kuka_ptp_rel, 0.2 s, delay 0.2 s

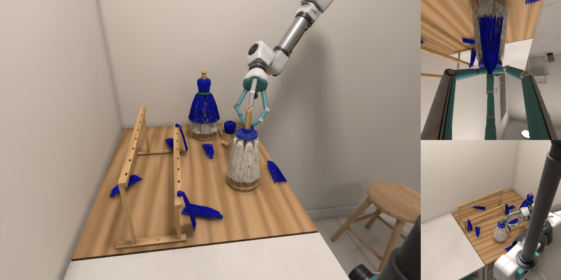R joints 72 99 -125 100 1 40 -14, 395 -419 210, 50 68 -53, -53 73 43, 7, tips 0 -13 198, 8 4 198, -7 4 198. Torso joints 531. Base. Camera 760 143 518, -34 -80 -49, -92 38 1

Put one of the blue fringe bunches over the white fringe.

PTP_REL {A1 -0.16, A2 0.60, A3 0.98, A4 0.54, A5 -1.18, A6 -0.05, A7 1.32}
GRIP(0.0)
